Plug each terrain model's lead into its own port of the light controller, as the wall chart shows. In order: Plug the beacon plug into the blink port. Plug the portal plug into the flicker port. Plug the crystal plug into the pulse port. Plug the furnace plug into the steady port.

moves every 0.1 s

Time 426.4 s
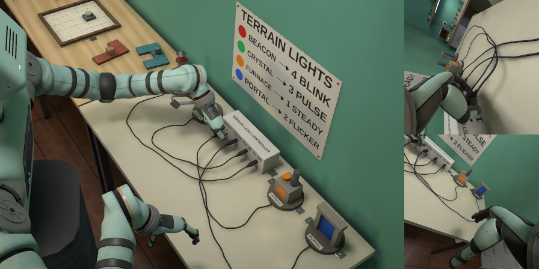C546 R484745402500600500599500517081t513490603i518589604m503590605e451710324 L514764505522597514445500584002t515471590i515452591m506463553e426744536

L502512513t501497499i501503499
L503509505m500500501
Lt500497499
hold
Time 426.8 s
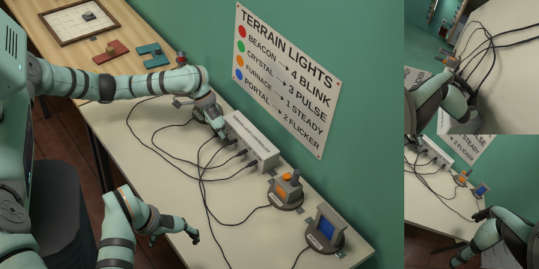C546 R484745402500600500599500517081t513490603i518589604m503590605e451710324 L515769510521597514445500583002t515472590i516452592m506462554e425744536

hold
hold
hold
hold
L500499499
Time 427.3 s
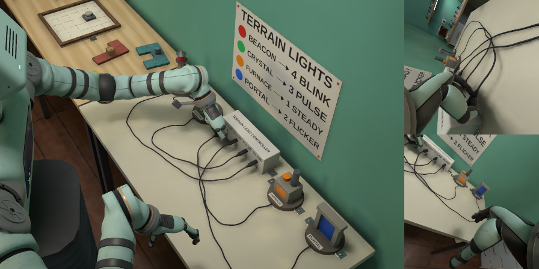C546 R484745402500600500599500517081t513490603i518589604m503590605e451710324 L515769510521597514445500583002t515472590i516452592m506462554e425744536

hold
L499498500
hold
hold
L501498501
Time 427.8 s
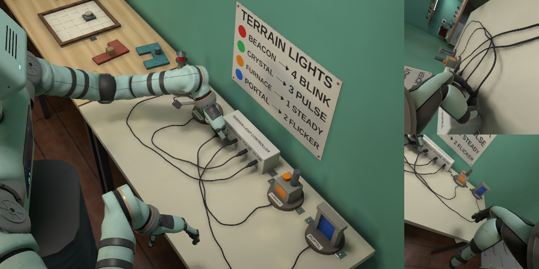C546 R484745402500600500599500517081t513490603i518589604m503590605e451710324 L515769509521597514445500583002t515472590i516452592m506462554e426744536

L503497503
L503497504
L503498503
L502499502i500504498m500500501
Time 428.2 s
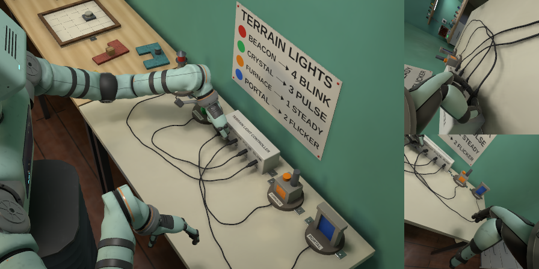C546 R484745402500600500599500517081t513490603i518589604m503590605e451710324 L516769510521597514445500583002t515472590i516452592m506462554e427743535

L501499502t500495498i500505497m499500500
Lm500500499
Lt500494497i501506497
Lt500491496i501508496
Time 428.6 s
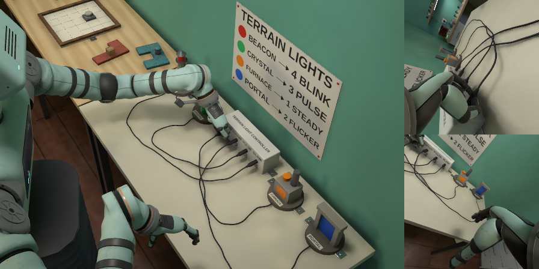C546 R484745401500600500599500517081t513490603i518589604m503590605e451710324 L517769511521597514445500583002t516472590i515452591m506462553e427743535

L501498502500502500500t501485492i503514492
L501498502500504500500t502480488i504518487
L501499503500506500500
L501499504500507500500i504519487
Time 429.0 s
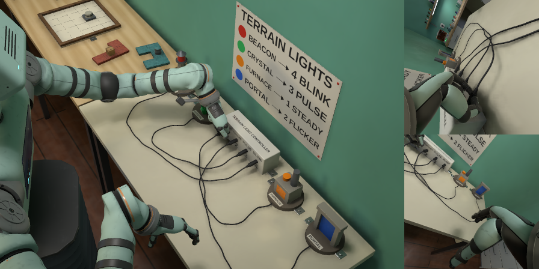C546 R484745402500600500599500517081t513490603i518589604m503590605e451710324 L517769511522597513451500587000t516470590i516452591m506462553e428742535

L501499504500506500500
L501499503500506500500
L502498503500505500500
L504498504
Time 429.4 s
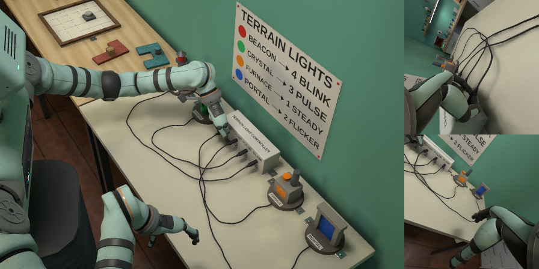C546 R484745401500600500599500517081t513490603i518589604m503590605e451710324 L517769511522597511458500591000t517470589i516452591m506462553e429741535

L505498504
L505499505
L505499506
L504498505
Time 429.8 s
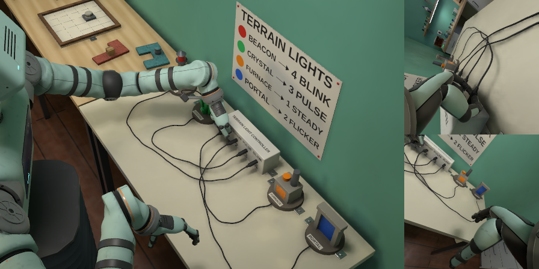C546 R484745401500600500599500517081t513490603i518589604m503590605e451710324 L518769512522597511458500591000t518470589i516452591m506462553e430740535

L503498505500501500500
L504499505
L504499505500501500500
L503500505500500500500
